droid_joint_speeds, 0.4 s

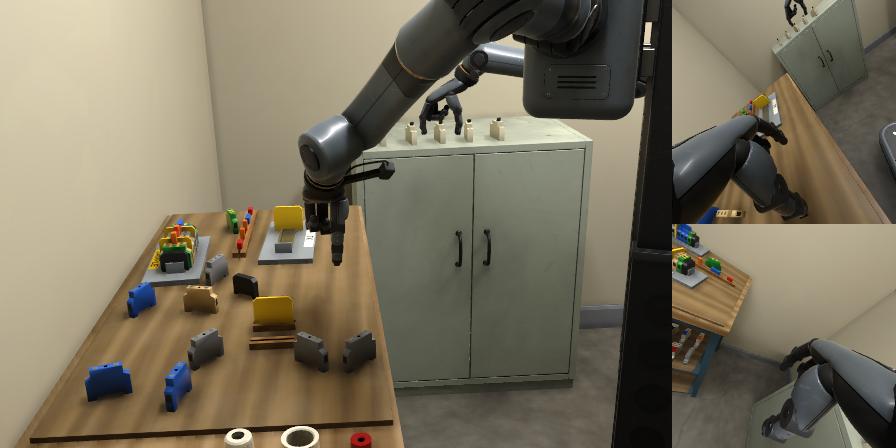R joints -28 48 21 124 51 -63 5, 418 -481 171, 0 -1 -100, 100 0 0, 47, tips 16 3 123, 27 89 125, 6 44 75, -13 40 67. L joints 19 101 -53 132 96 -22 -32, 408 282 128, 2 0 -100, -52 86 -1, 54, tips 17 1 124, 28 -94 125, 6 -44 75, -13 -41 66. Torso joints 806. Base. Camera -36 1286 546, 38 -87 -33, -92 -38 -5

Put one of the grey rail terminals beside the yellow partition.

[0.00, 0.00, 0.00, 0.00, 0.00, 0.00, 0.00, 0.51, 0.000, 0.000, 0.000, 0.000, 0.000, 0.000, 0.000, 0.000, 0.000, 0.000, 0.000, 0.000, -0.15, 0.16, 0.18, -0.40, 1.33, -0.60, -1.88, 0.44, 0.000, 0.000, 0.000, 0.000, 0.000, 0.000, 0.000, 0.000, 0.000, 0.000, 0.000, 0.000, 0.000, 0.000, 0.000, 0.000]
